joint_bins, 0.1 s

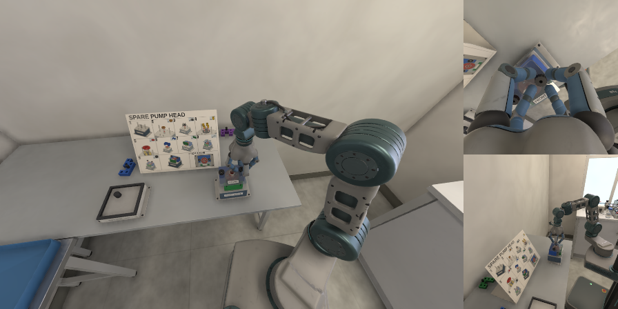R joints 32 -88 11 99 1 70 -147, 408 215 1005, 1 0 -100, -92 -38 -1, 32, tips 0 -26 158, 25 0 157, 0 25 158, -25 0 158. Torso joints 567. Base. Head 12 49. Camera 16 178 1537, 65 13 -75, 20 -98 0

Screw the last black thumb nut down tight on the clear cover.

128 128 128 129 128 128 112 50 128 128 128 128 128 128 128 128 128 128 128 128 128 128 128 128 128 128
